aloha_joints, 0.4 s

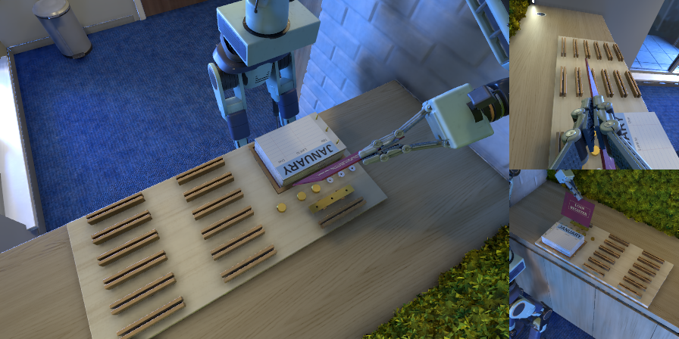R joints -27 56 -31 63 -30 90 87, 590 -103 256, -23 -84 -50, -91 0 42, 2. Torso joints 389. Base. Camera 716 -445 687, -41 26 -87, 49 87 3
[-0.476, 0.981, -0.538, 1.097, -0.527, 1.562, 1.522, 0.01, 0.389, 0.000, 0.000, 0.000]

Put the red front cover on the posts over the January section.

[-0.467, 1.017, -0.504, 1.156, -0.549, 1.670, 1.333, 0.00, 0.389, 0.000, 0.000, 0.000]
